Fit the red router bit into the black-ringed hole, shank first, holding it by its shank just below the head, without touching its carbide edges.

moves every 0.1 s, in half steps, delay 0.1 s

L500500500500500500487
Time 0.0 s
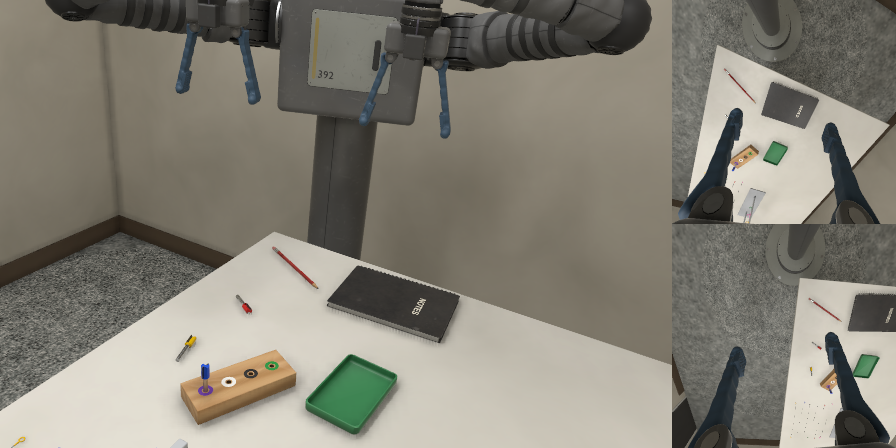C526 R453565504500600500597500476124e380529532 L536567484500600500597500476124e619516492

L488510495500498500500
L470526488501496502475
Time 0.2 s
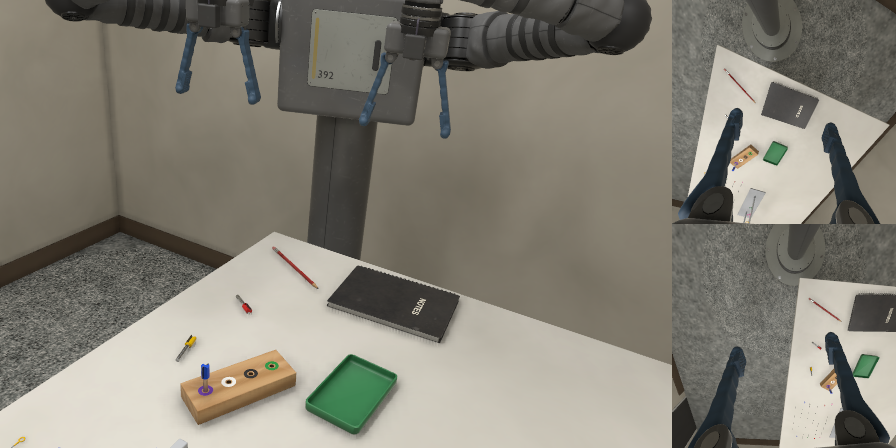C526 R453565504500600500597500476124e380529532 L536567484500600500597500476124e619516492

L446548476503492501500
L425564468505488501485
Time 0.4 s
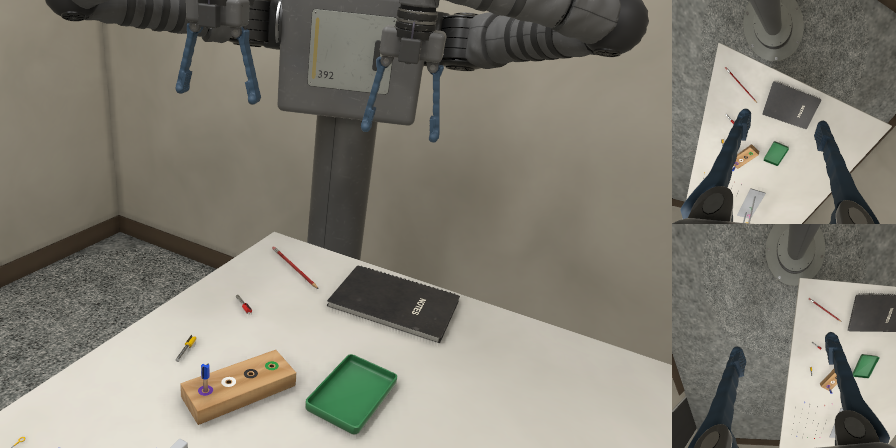C526 R453565504500600500597500476124e380529532 L534570483500600500598501478099e617517491

L412576461504484502500
L408582462505482504488
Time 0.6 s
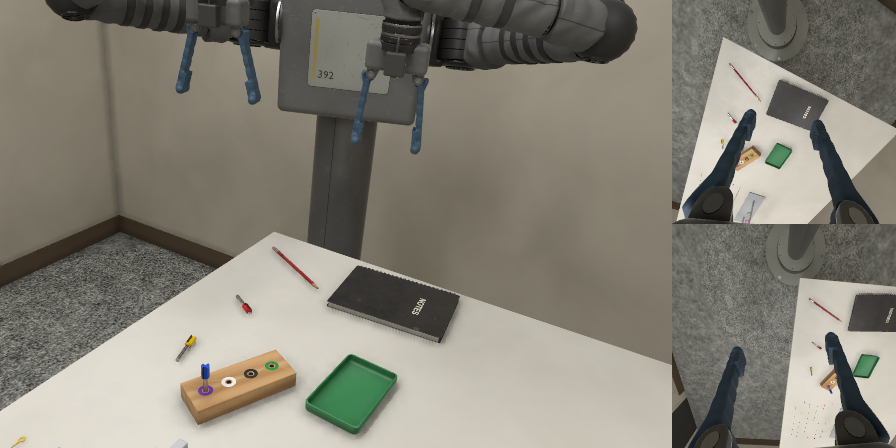C526 R453565504500600500597500476124e380529532 L525577479499600503598501483086e608522485

L407584460505482504500
L408584459505482504487
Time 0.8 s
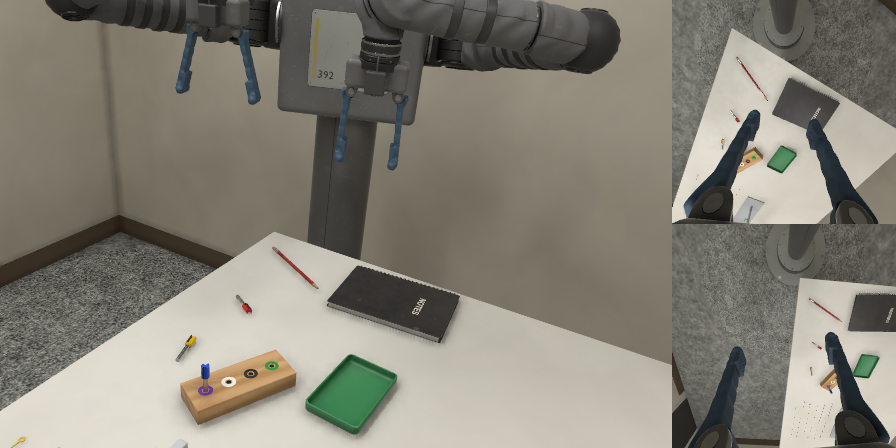C526 R453565504500600500597500476124e380529532 L519582477499600504599502487074e604524484

L408586459505482504500
L409586461505480504487e416568480
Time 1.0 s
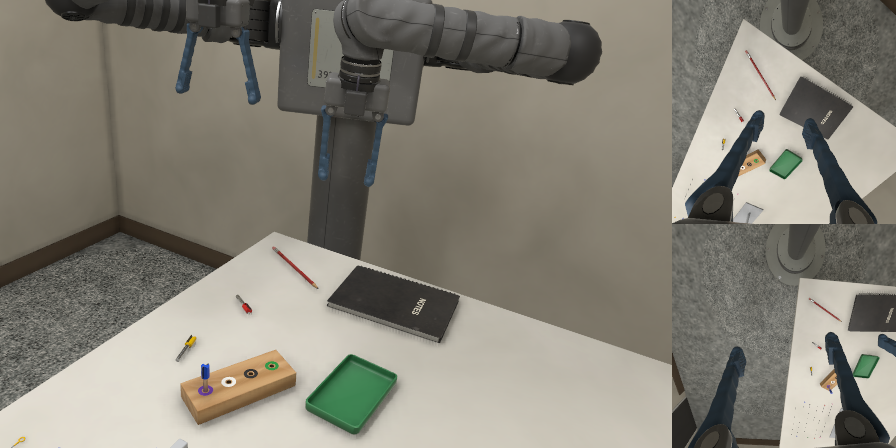C526 R453565504500600500597500476124e380529532 L511589473498600506600503492061e597529481

L408588462507478503500e414570484
L409588461507478503487e413570491
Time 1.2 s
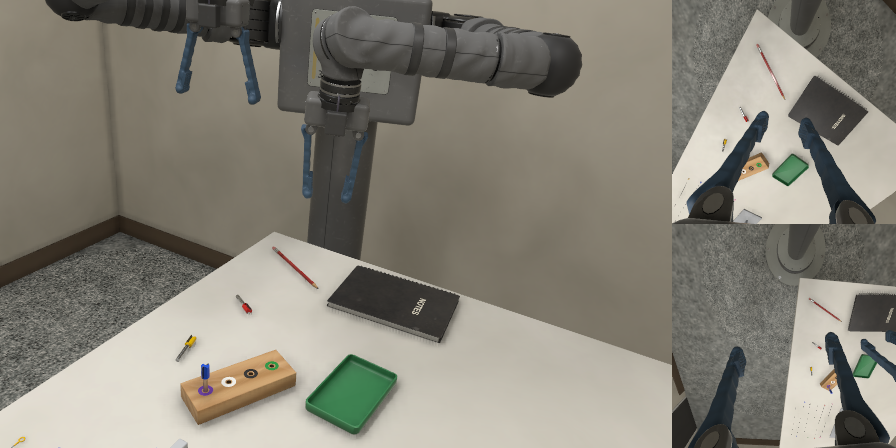C526 R453565504500600500597500476124e380529532 L504597470497600508600503498049e590534479

L410590462507476503500
L412590461507474503488
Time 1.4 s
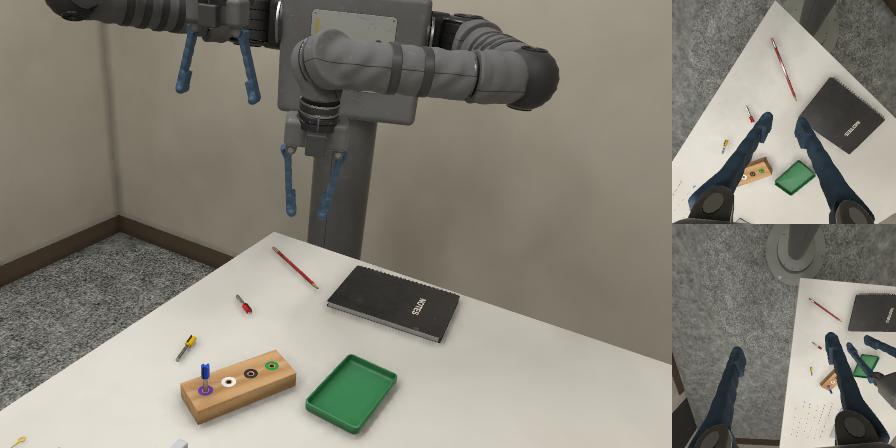C526 R453565504500600500597500476124e380529532 L494606466496599511600504506036e578542478

L413594463508472502500
L416596464509470504500
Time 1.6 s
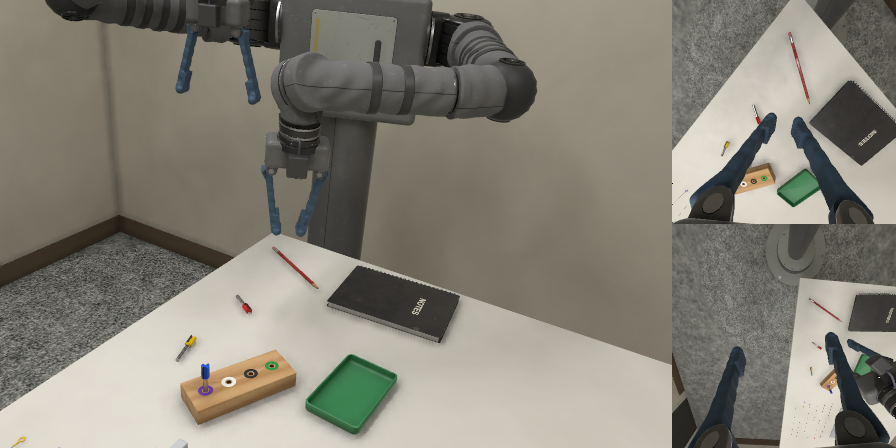C526 R453565504500600500597500476124e380529532 L488612464495599513599504512024e574545478

L422598467511466503500
L429598470513462502500
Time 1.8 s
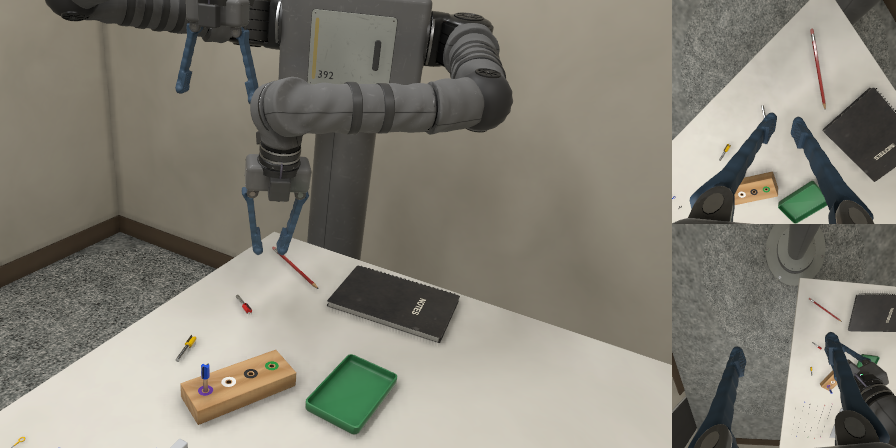C526 R453565504500600500597500476124e380529532 L481620461493599516598503521024e566550479

L445586477513464502500
L463570485510468501500
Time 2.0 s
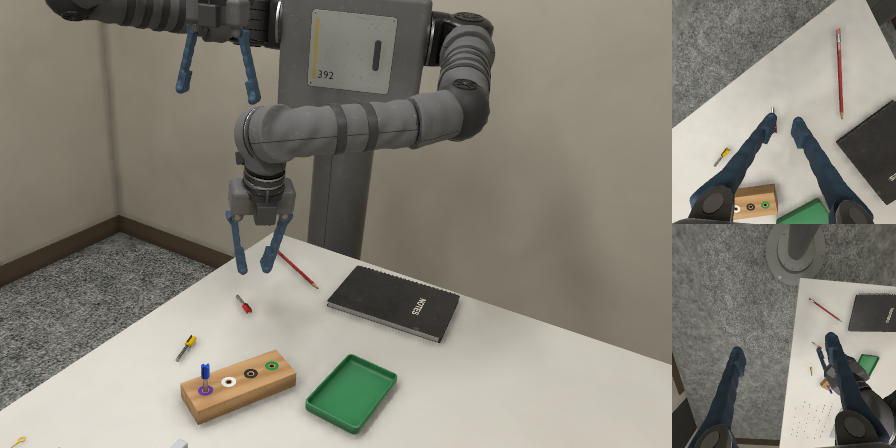C526 R453565504500600500597500476124e380529532 L475628459491598519595502532024e558556481

L479550489507474500500
L490532494504480500500
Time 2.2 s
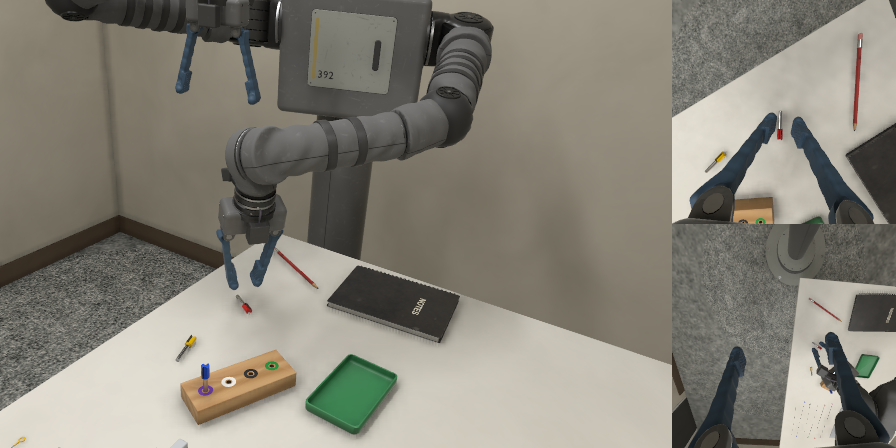C526 R453565504500600500597500476124e380529532 L472634458490597522592501540024e552560483

L496518498503488501500
L497508499
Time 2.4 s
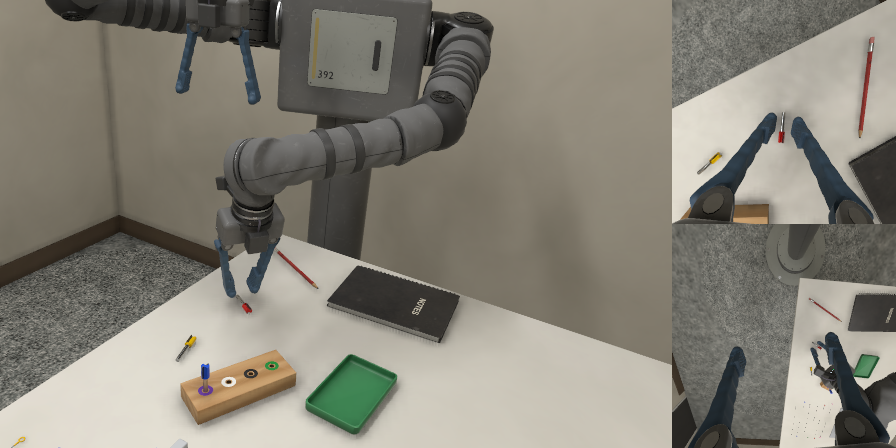C526 R453565504500600500597500476124e380529532 L471637457489597523589500546024e550562484

hold
hold
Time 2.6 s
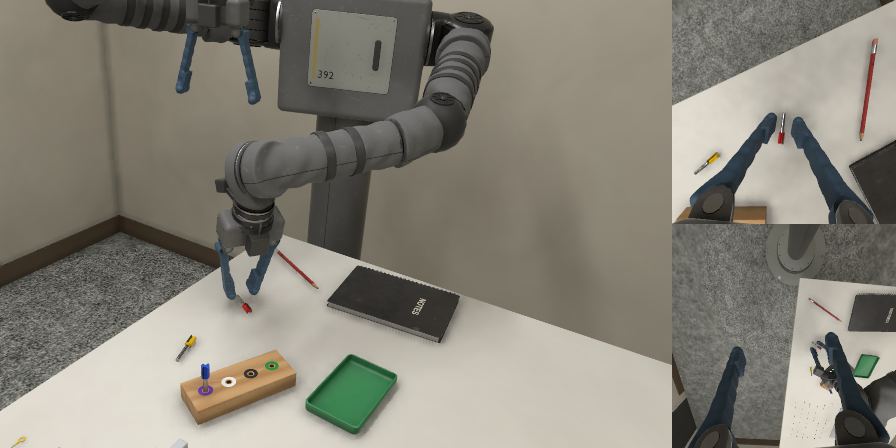C526 R453565504500600500597500476124e380529532 L471637457488597523588500547024e550563484

L500500500
hold
L502502499500498500492
L502508499500492500500
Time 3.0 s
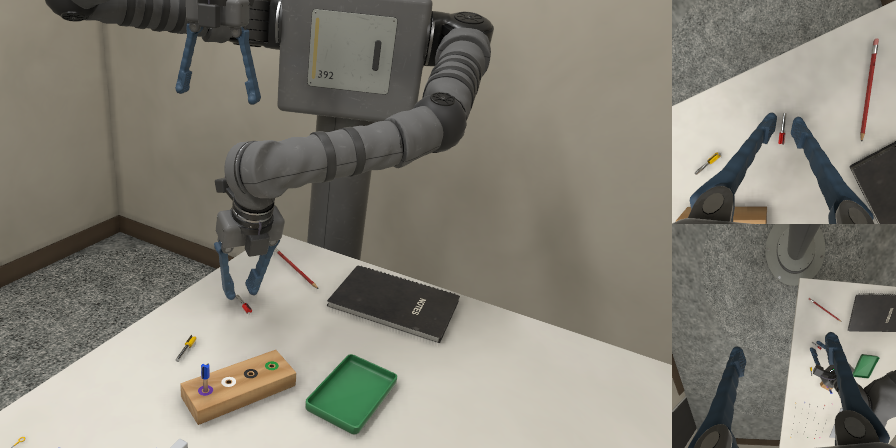C526 R453565504500600500597500476124e380529532 L471637457488597523588500547024e550563484

L502516499502488499500
L500522500
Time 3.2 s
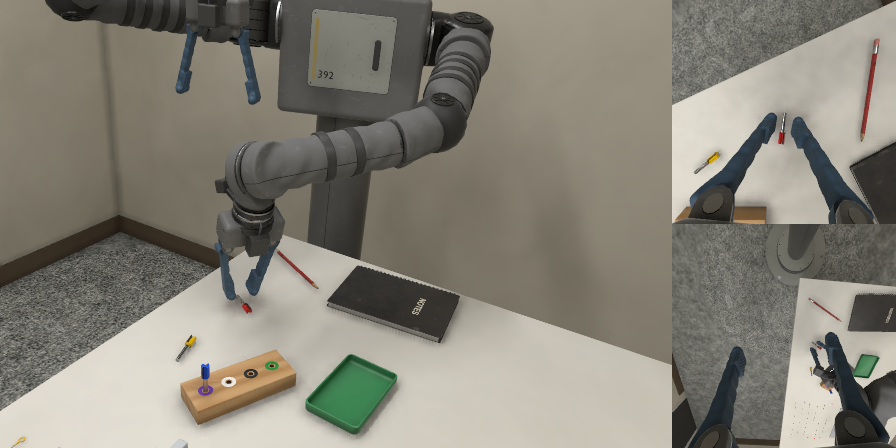C526 R453565504500600500597500476124e380529532 L471638457487597523588500548024e551563484

L500526500
L500522500
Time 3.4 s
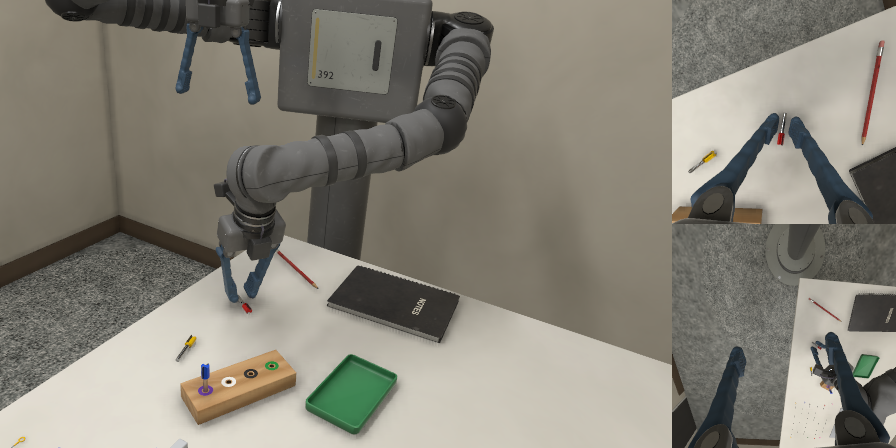C526 R453565504500600500597500476124e380529532 L471639457487597523586500551016e551564485

L499518498
hold
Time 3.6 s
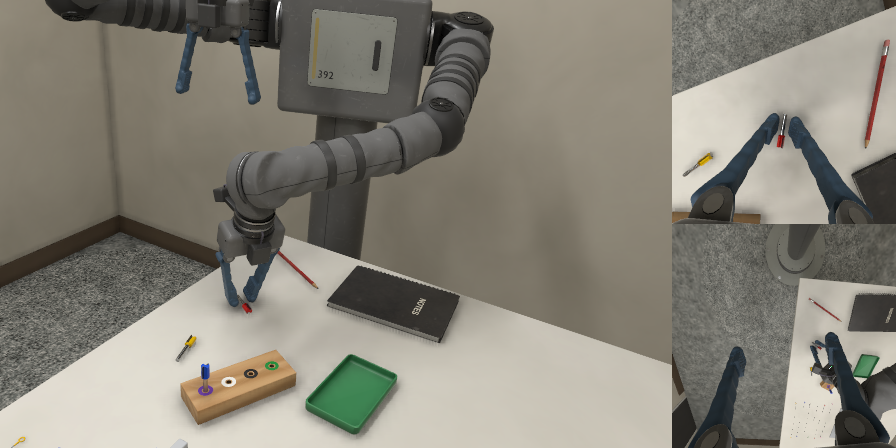C526 R453565504500600500597500476124e380529532 L471642457487596523586499551016e550565485

hold
hold
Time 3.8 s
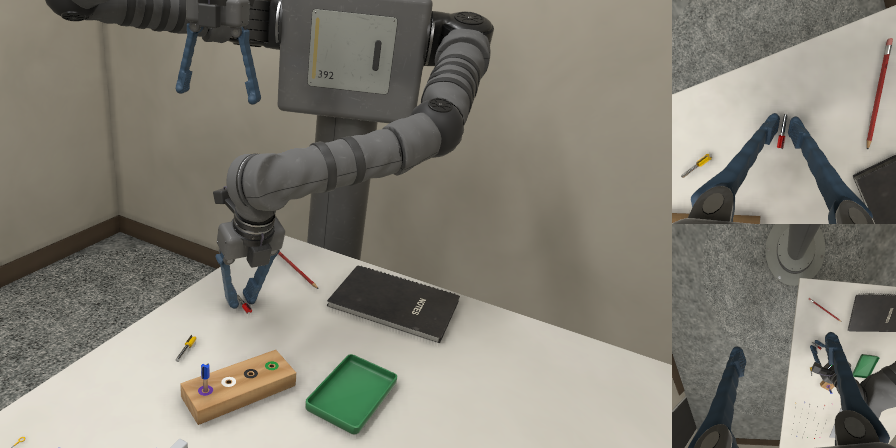C526 R453565504500600500597500476124e380529532 L471642457487596523586499552015e550565485

L500506500498500501492
hold
L500506500500500500500
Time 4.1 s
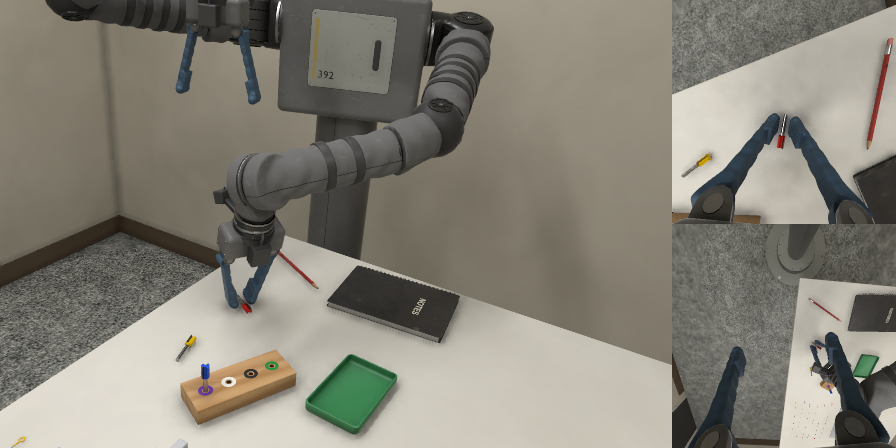C526 R453565504500600500597500476124e380529532 L471642457487597522586500552015e550565485

hold
hold
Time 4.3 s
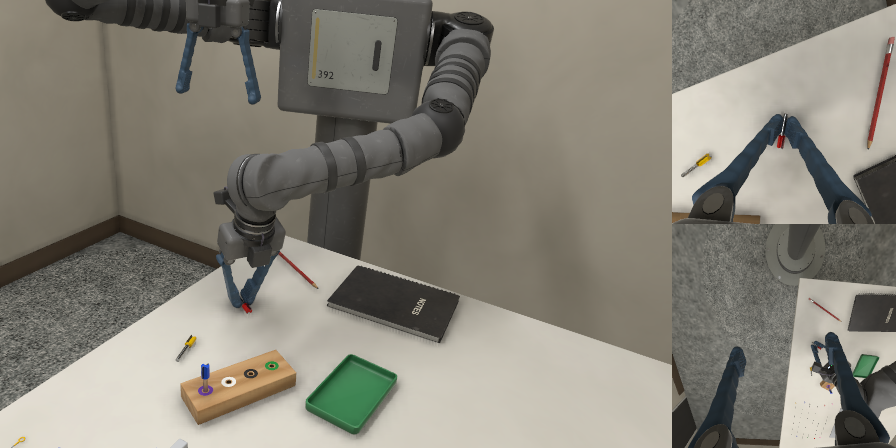C526 R453565504500600500597500476124e380529532 L471642457487597522586500552005e550566485

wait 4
L498508501
L498510501
L500512500
hold
hold
L500500500
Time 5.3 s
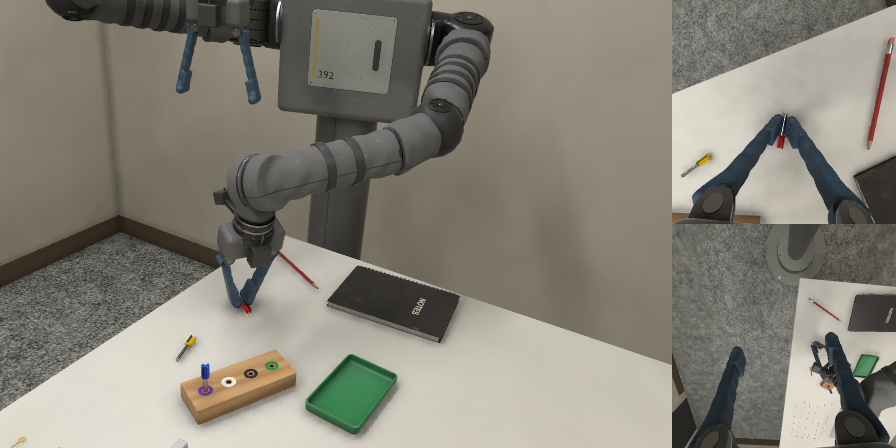C526 R453565504500600500597500476124e380529532 L471642457487597522586500552005e550566485

hold
hold
hold
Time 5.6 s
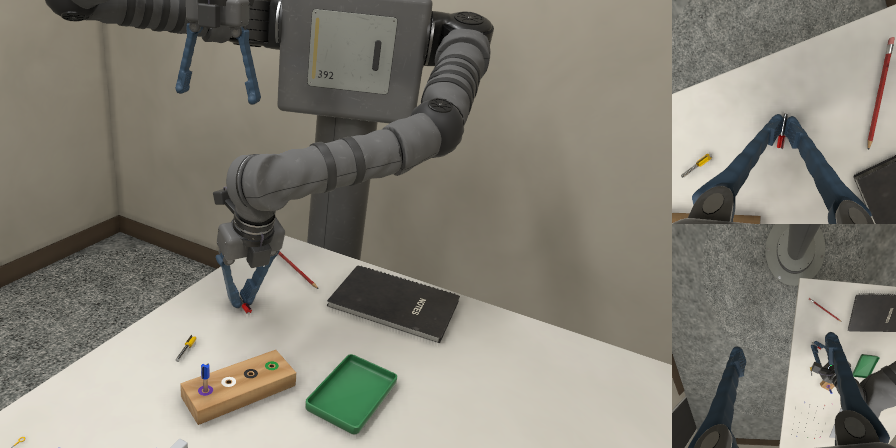C526 R453565504500600500597500476124e380529532 L471642457487597522586500552005e550565485

L500502500
L500506500
L500512500
hold
L500514500
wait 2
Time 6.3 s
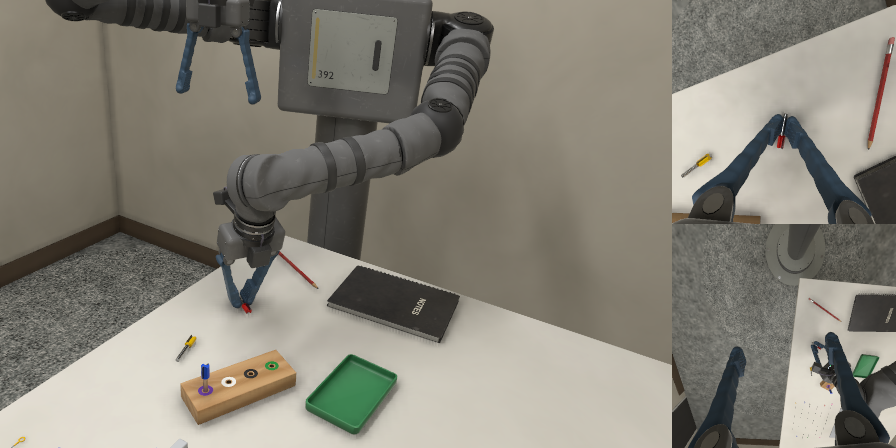C526 R453565504500600500597500476124e380529532 L471642457487597522586500552005e550565485

L501506502
L501502502
L501498502
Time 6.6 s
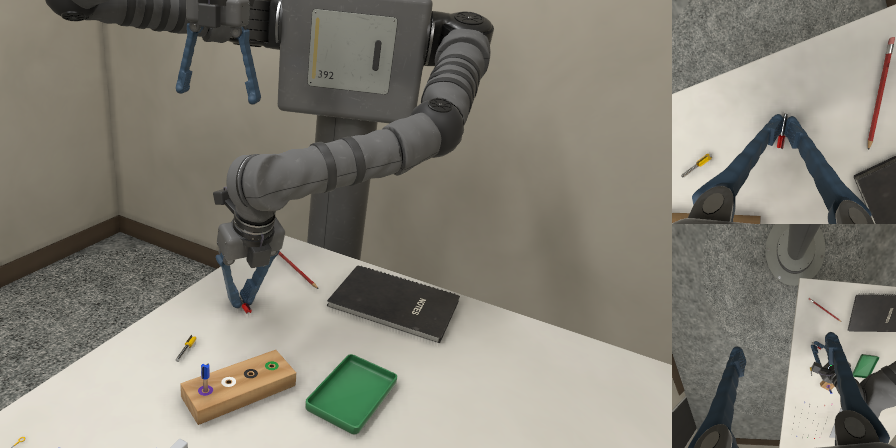C526 R453565504500600500597500476124e380529532 L471642457487597522586500552005e550565485

L500496500
L500490500
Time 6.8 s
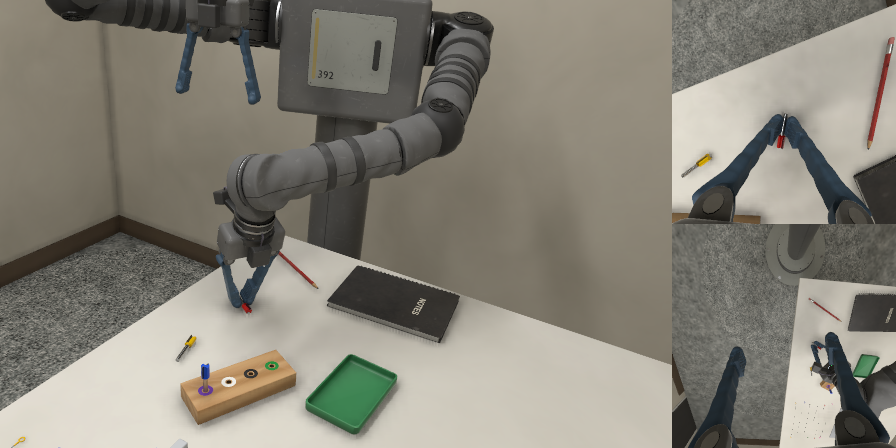C526 R453565504500600500597500476124e380529532 L471642457487597522586500552005e550565485

L500484500500498500500
L505476504498492497500
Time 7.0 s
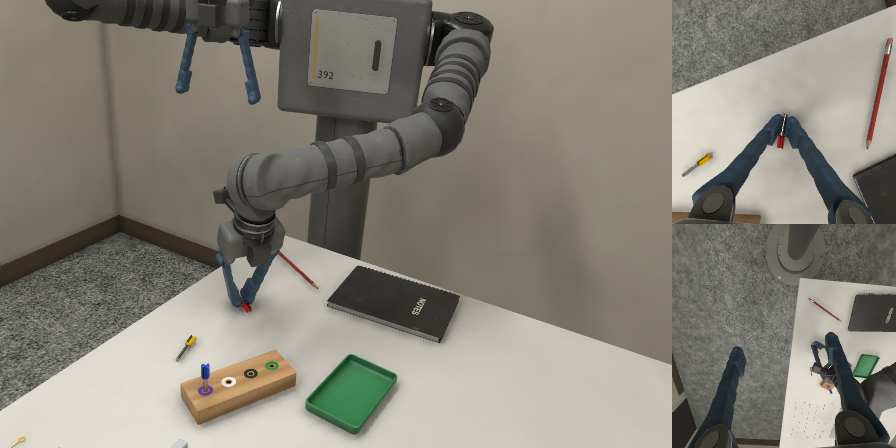C526 R453565504500600500597500476124e380529532 L471642457487597523586500552005e550565485

L517470509495484491500
L538468521492476486500
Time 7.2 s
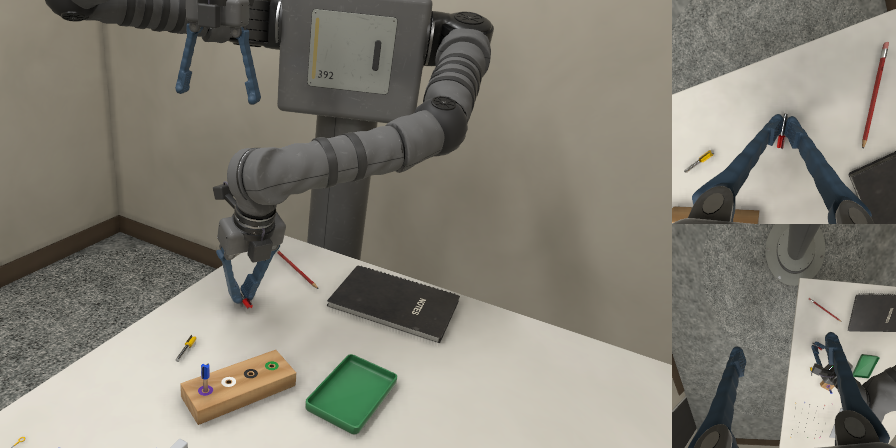C526 R453565504500600500597500476124e380529532 L472639457487597522584499554005e551564485

L561470532491472485500
L576476541491470485500
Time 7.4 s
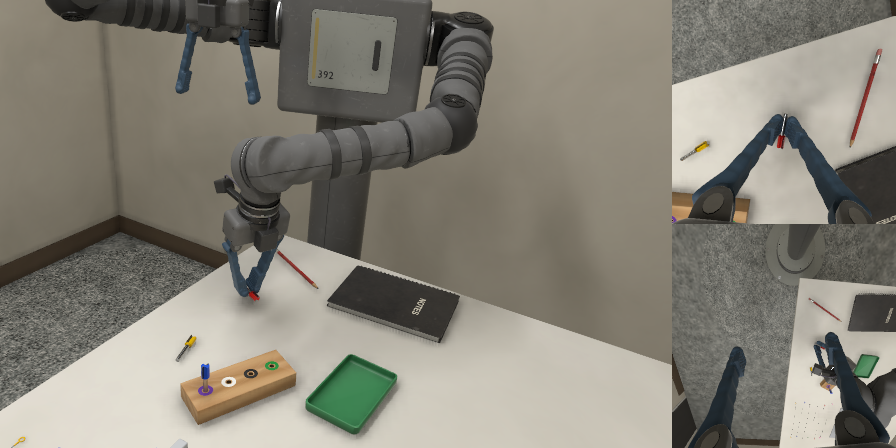C526 R453565504500600500597500476124e380529532 L475637459490598518580497560005e555563483

L585484545492472486500
L587492548493474488500e594504493
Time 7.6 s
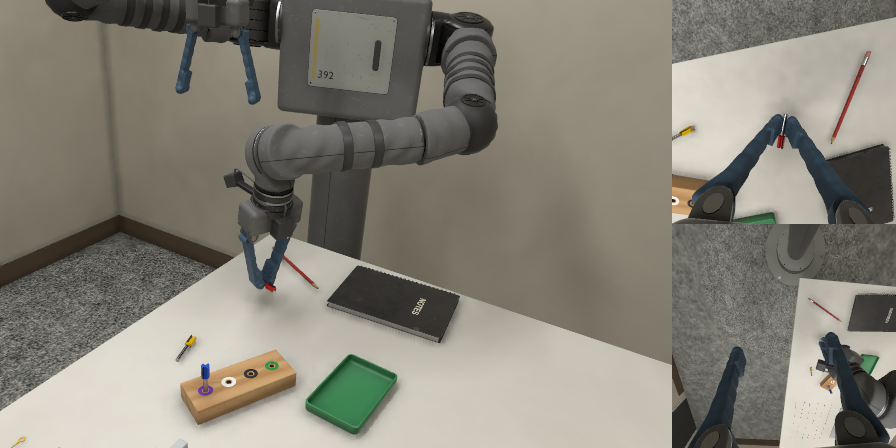C526 R453565504500600500597500476124e380529532 L482635462493599514574496567005e563561481

L589496547494476490500
L588500550494476490500
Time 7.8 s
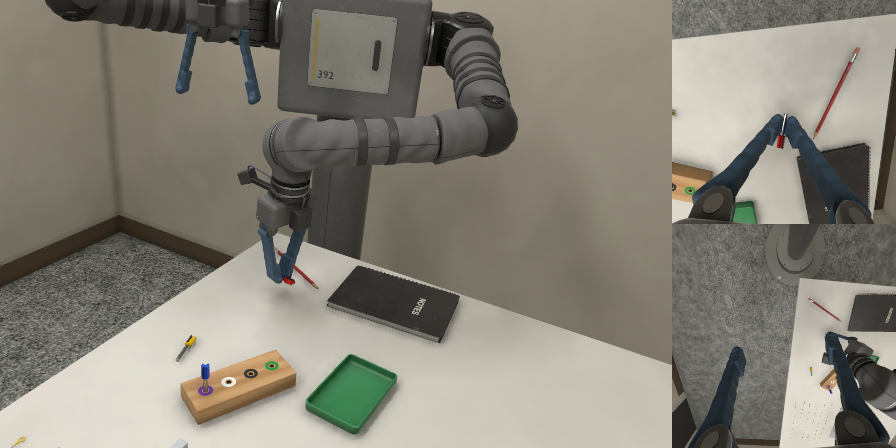C526 R453565504500600500597500476124e380529532 L489634466495599510569496572005e571561480

L587504548493476488500
L587510548491474489500
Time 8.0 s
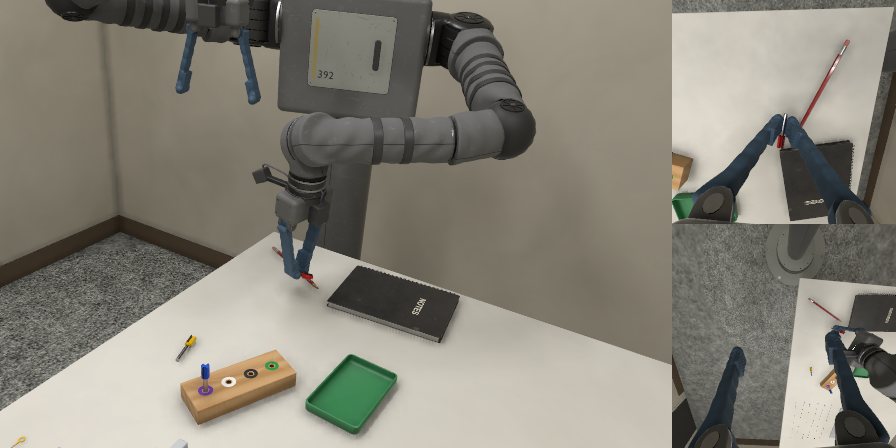C526 R453565504500600500597500476124e380529532 L499634471497600507562496578005e582562481

L585512545491474489500
L575516539489472490500
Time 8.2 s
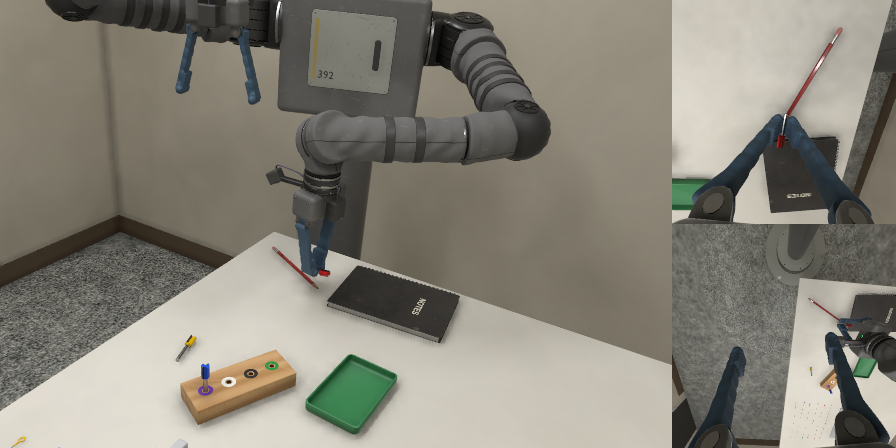C526 R453565504500600500597500476124e380529532 L504635474499600505557497582005e586562481

L561518532489474490500
L540518520492476491500
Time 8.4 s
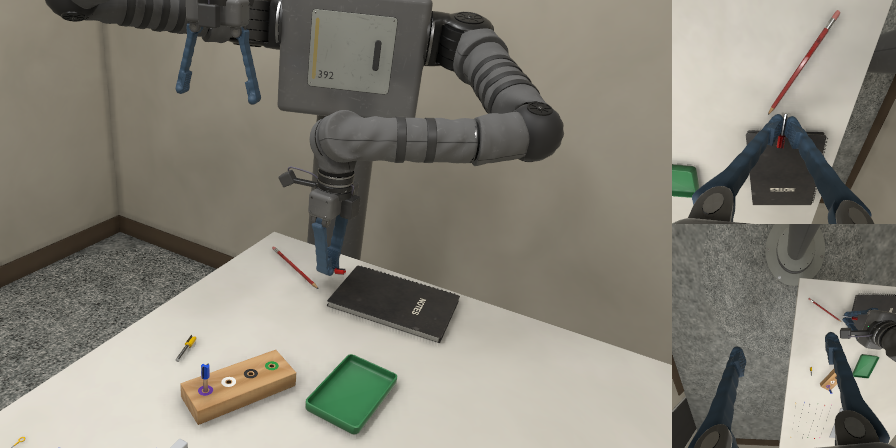C526 R453565504500600500597500476124e380529532 L511636478502600501550498587005e591562482

L523514512493482492500
L510510506
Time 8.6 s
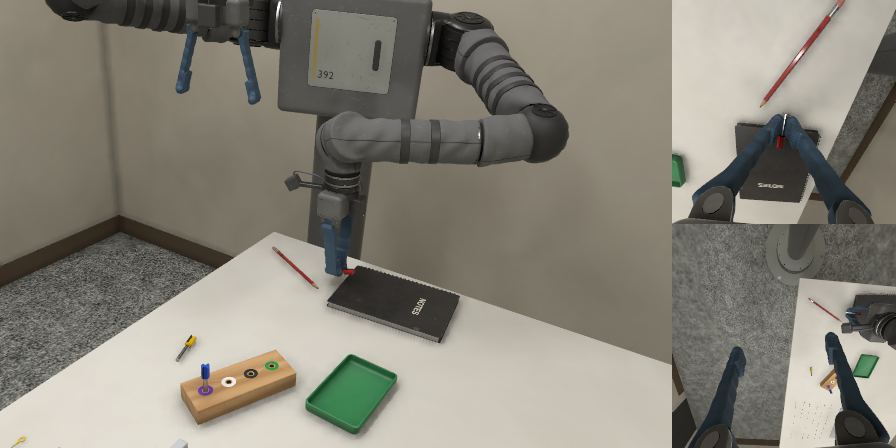C526 R453565504500600500597500476124e380529532 L514638479504600499544499590005e594563483

hold
L500502500499498498500
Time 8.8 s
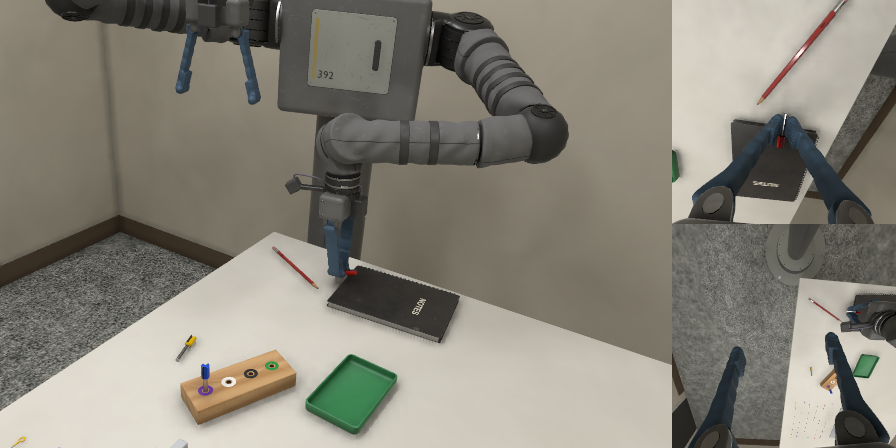C526 R453565504500600500597500476124e380529532 L515638480505600498541500591005e594563483

Le498506501
hold
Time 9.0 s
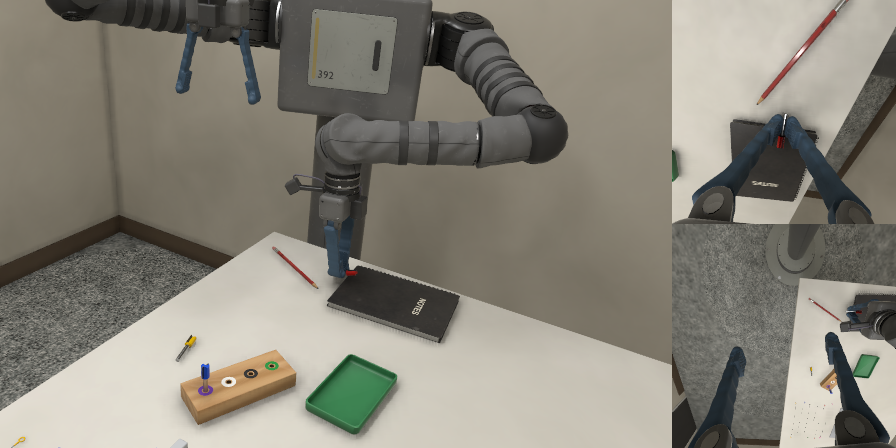C526 R453565504500600500597500476124e380529532 L515639480506600497541500591005e594563483

hold
hold
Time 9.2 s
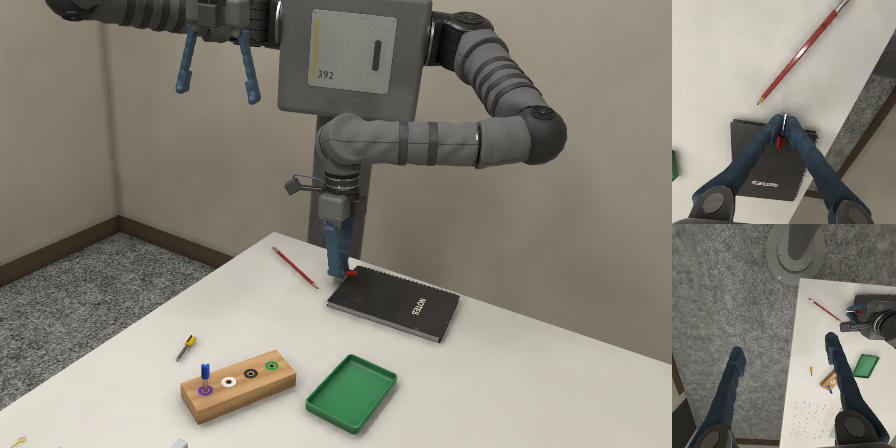C526 R453565504500600500597500476124e380529532 L515639480506600497541500591005e594564483

L500506500
L501514502
L501516502
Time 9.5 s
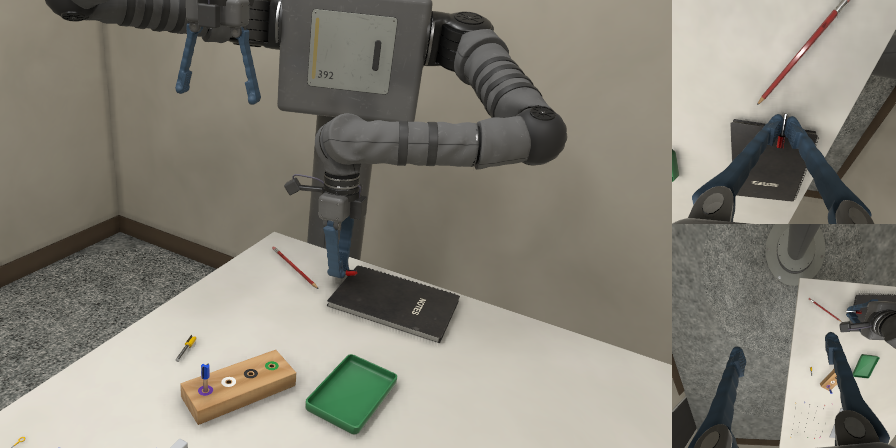C526 R453565504500600500597500476124e380529532 L515639480506600497541500591005e594564483

L500512500500500500516
L500506500
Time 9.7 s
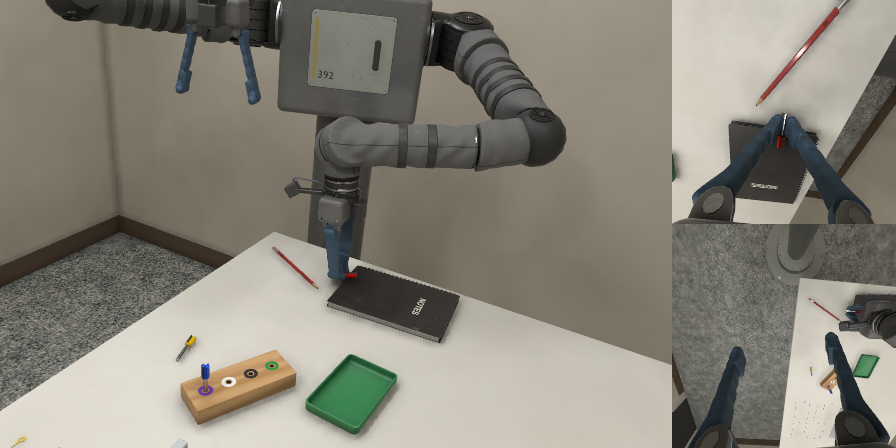C526 R453565504500600500597500476124e380529532 L515640480506600497541500591005e594565483

hold
hold
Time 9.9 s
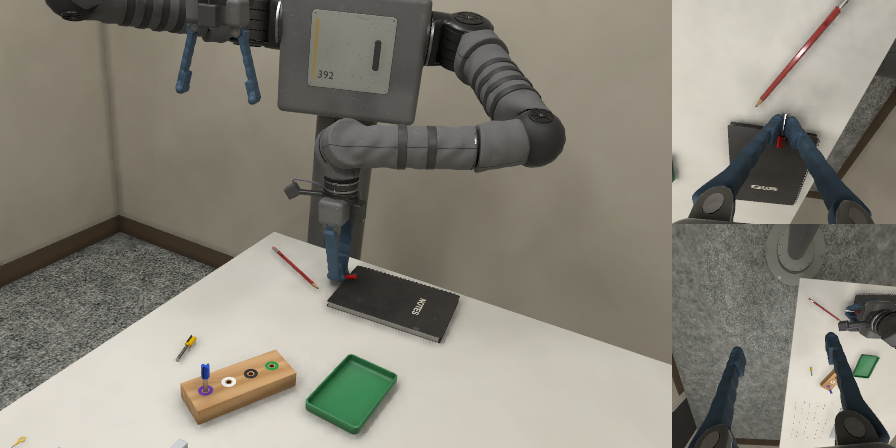C526 R453565504500600500597500476124e380529532 L515641480506600497541500591005e594565483

hold
hold
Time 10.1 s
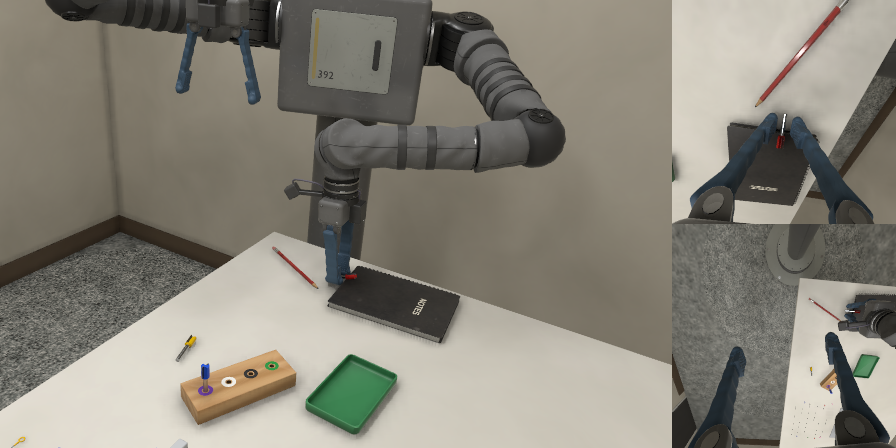C526 R453565504500600500597500476124e380529532 L515641480506600497541500591022e594565483

L502502499502500503500
L500500500506500515500
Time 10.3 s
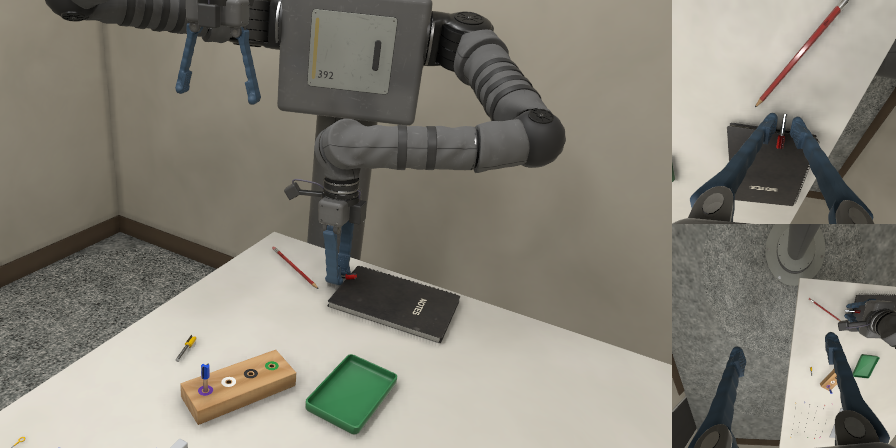C526 R453565504500600500597500476124e380529532 L515641480506600497541500591022e594566483

L500500500513500530500
L498498501516500539500
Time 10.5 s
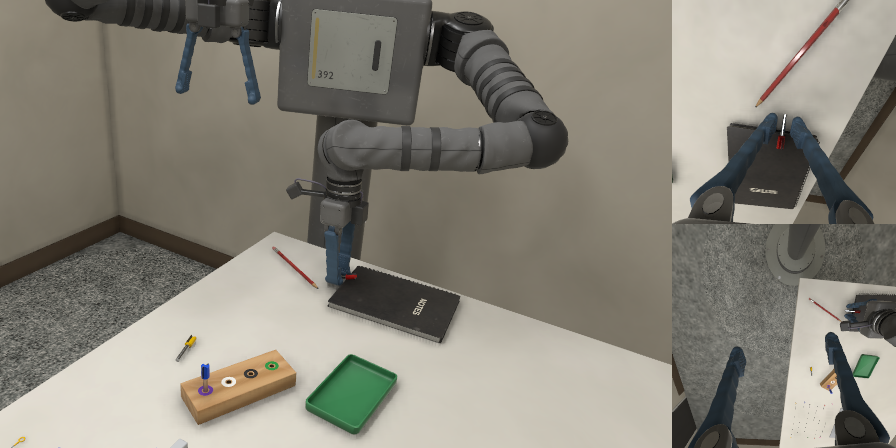C526 R453565504500600500597500476124e380529532 L515641480502600499541500591022e595566484

L497498499518500543500
L497498499519500544500
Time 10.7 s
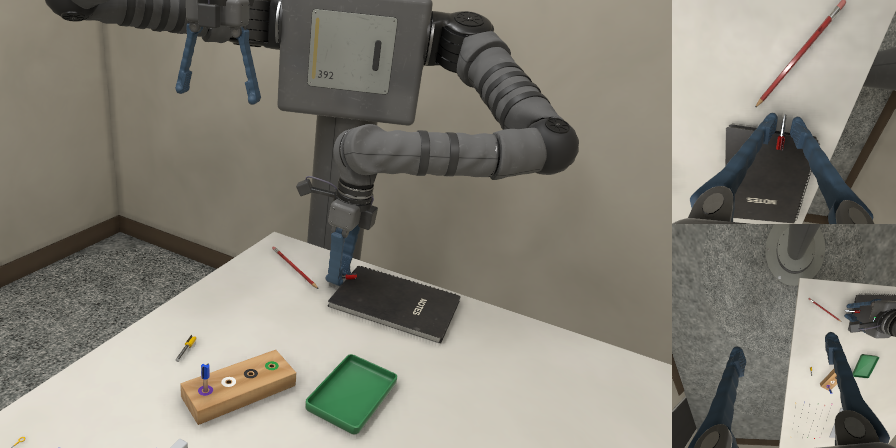C526 R453565504500600500597500476124e380529532 L515641480490599505541500591022e602569487

L497498499519500544500
L498496501520500546500
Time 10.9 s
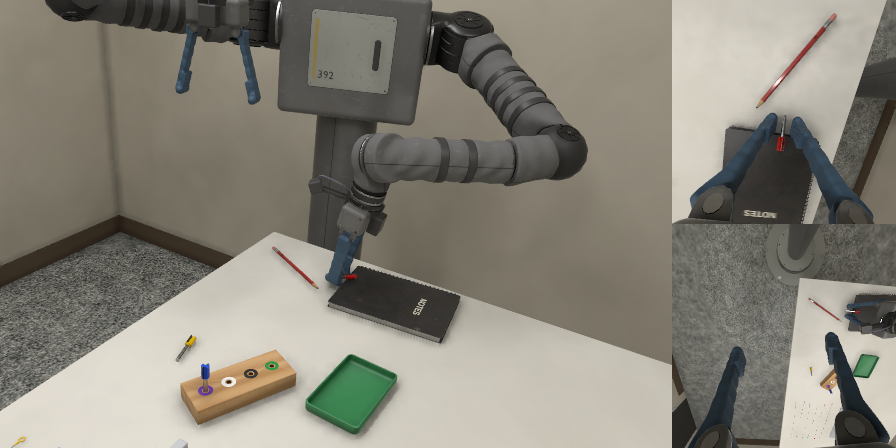C526 R453565504500600500597500476124e380529532 L514641480477597511541500591022e609573491

L498496501520500546500
L498498501519500547500
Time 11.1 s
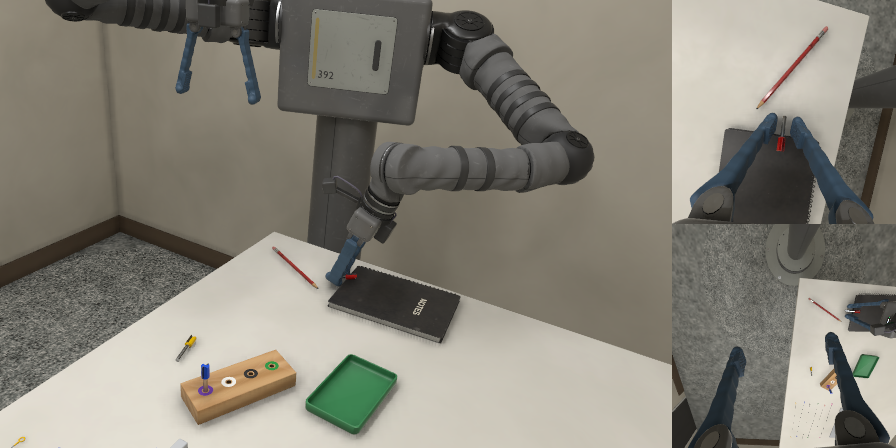C526 R453565504500600500597500476124e380529532 L514640480465592516541499591022e614577495

L500498500518498545500
L500498500518498545500
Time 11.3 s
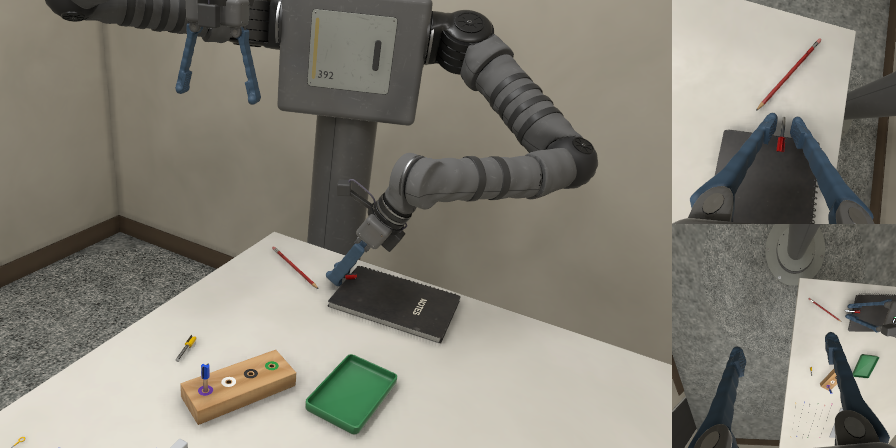C526 R453565504500600500597500476124e380529532 L514640480453586522541500591022e619580500

L500496500518500543500e526544552
L499498498515500537500e516540542
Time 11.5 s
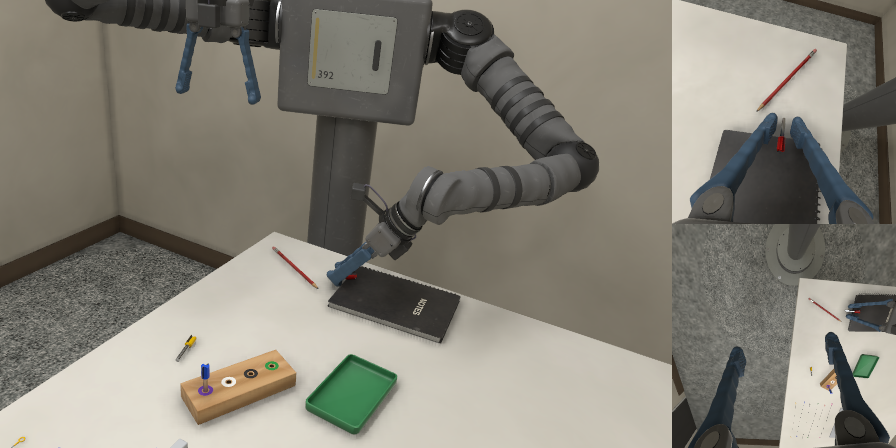C526 R453565504500600500597500476124e380529532 L514640480442578526541500591022e623584504

L499498498513500530500
L499500498508500518500
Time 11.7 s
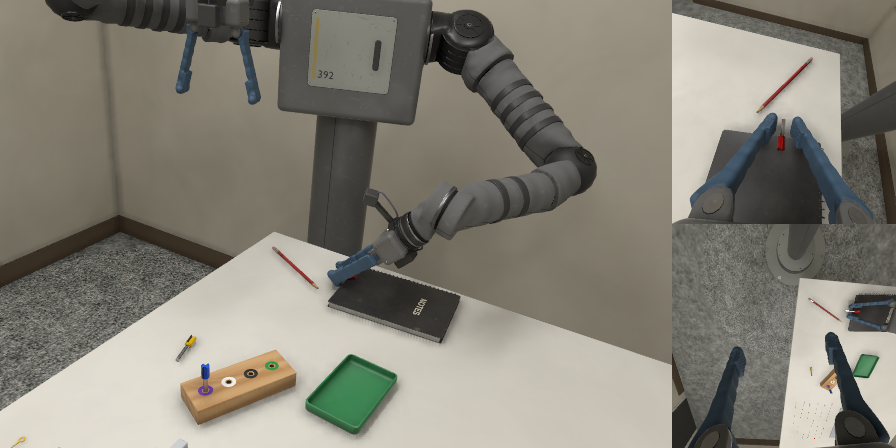C526 R453565504500600500597500476124e380529532 L514640480434570529541500591022e624587508

hold
hold
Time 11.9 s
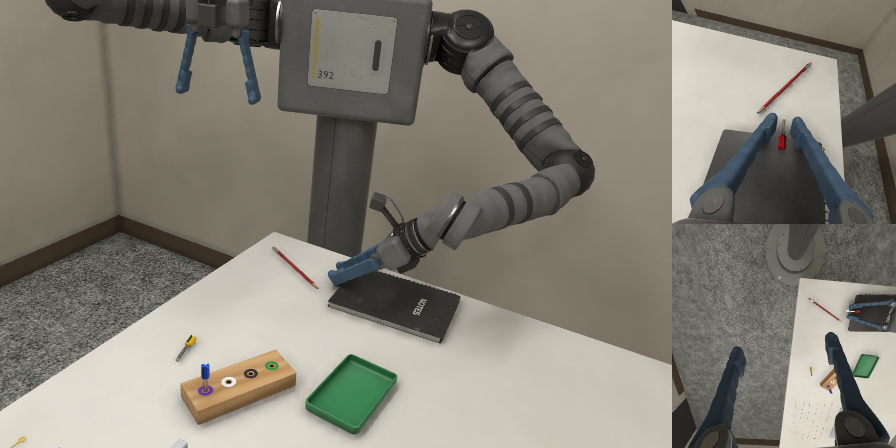C526 R453565504500600500597500476124e380529532 L514640480431565531541500591022e625589510

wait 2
L501500502
L501500502498500501478
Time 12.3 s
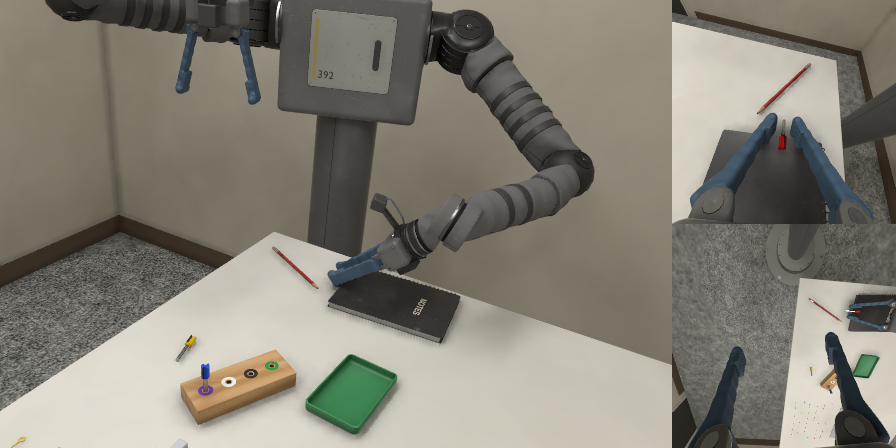C526 R453565504500600500597500476124e380529532 L514640480431565531541500591022e625589510

hold
hold
